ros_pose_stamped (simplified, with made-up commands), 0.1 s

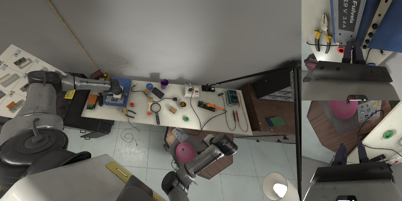R 384 -277 169, 0 0 -100, 34 94 0, 30. L 371 425 94, -1 0 -100, 90 43 -1, 8. Base. Head 32 68. Camera 208 30 867, 32 20 -93, 53 -85 0
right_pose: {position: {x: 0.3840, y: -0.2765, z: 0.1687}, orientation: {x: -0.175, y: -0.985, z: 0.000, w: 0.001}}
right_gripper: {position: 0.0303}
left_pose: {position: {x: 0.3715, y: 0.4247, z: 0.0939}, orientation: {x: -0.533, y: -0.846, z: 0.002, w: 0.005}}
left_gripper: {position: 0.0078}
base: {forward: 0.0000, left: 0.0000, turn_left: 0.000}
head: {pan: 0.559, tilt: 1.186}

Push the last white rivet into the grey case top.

right_pose: {position: {x: 0.3839, y: -0.2765, z: 0.1686}, orientation: {x: -0.175, y: -0.985, z: 0.000, w: 0.001}}
left_pose: {position: {x: 0.3715, y: 0.4247, z: 0.0829}, orientation: {x: -0.533, y: -0.846, z: 0.001, w: 0.005}}
left_gripper: {position: 0.0000}
head: {pan: 0.556, tilt: 1.185}
